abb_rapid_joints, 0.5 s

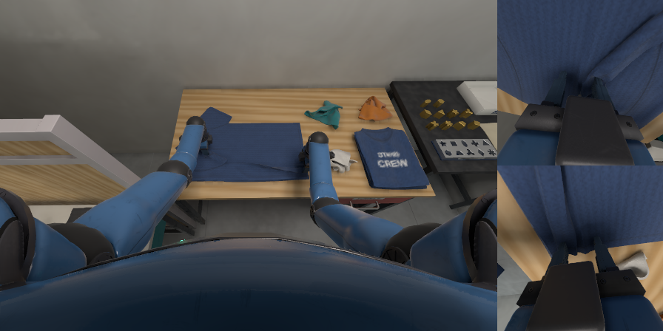R joints 8 18 66 0 -84 -99, 535 -281 820, 0 0 -100, 100 2 0, 51. L joints 1 36 38 0 -67 -90, 639 224 822, 11 0 -99, -99 -1 -11, 51. Torso joints 781. Base. Head 0 63. Camera 93 0 1687, 46 0 -89, 0 -100 0
T_ROB_R: MoveAbsJ [8.0,18.1,66.2,-0.2,-84.2,-99.1], vmax, fine, tool0;
T_ROB_R: g_MoveTo 50.6;
T_ROB_L: MoveAbsJ [0.8,35.5,37.7,-0.2,-66.8,-89.8], vmax, fine, tool0;
T_ROB_L: g_MoveTo 50.5;
Set_torso [780.8];
Set_base [0.0,0.0,0.0];
Set_head [0.1,62.9];

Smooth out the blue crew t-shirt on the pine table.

T_ROB_R: MoveAbsJ [7.4,24.5,56.0,-0.2,-80.3,-98.5], vmax, fine, tool0;
T_ROB_R: g_MoveTo 50.4;
T_ROB_L: MoveAbsJ [0.8,39.7,29.4,-0.1,-56.2,-90.0], vmax, fine, tool0;
T_ROB_L: g_MoveTo 50.3;
Set_base [0.1,0.1,0.0];
